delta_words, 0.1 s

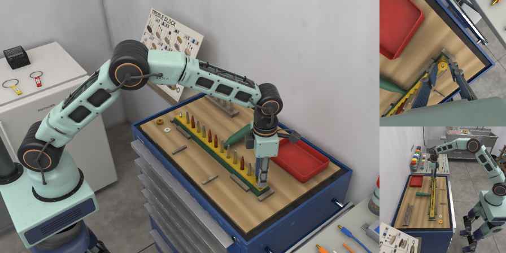R 166 826 775, 0 100 1, 4 1 -100, 34. Base. Camera 905, -4 63 78, 100 6 0

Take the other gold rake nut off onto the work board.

R right 0 cw 30 B500500500
